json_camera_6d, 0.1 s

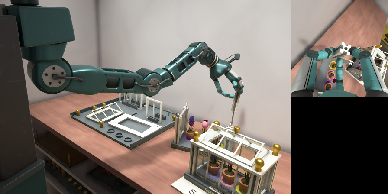R 382 -20 1009, 57 81 -10, -52 27 -81, 27, tips 0 -23 153, 18 10 152, -19 11 152. Base. Camera 573, 2 -94 -34
{"arm": {"position": [0.382, -0.020, 1.009], "rotation": [0.631, -0.515, -0.580, -0.525, 0.267, -0.808], "gripper": 0.027, "thumb": [0.000, -0.023, 0.153], "index": [0.018, 0.010, 0.152], "middle": [-0.019, 0.011, 0.152]}, "base": [0.000, 0.000, 0.000]}

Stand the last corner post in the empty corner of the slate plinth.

{"arm": {"position": [0.382, -0.015, 1.011], "rotation": [0.631, -0.517, -0.579, -0.523, 0.267, -0.809], "gripper": 0.012, "thumb": [0.000, -0.017, 0.150], "index": [0.017, 0.007, 0.151], "middle": [-0.018, 0.008, 0.151]}, "base": [0.000, 0.000, 0.000]}
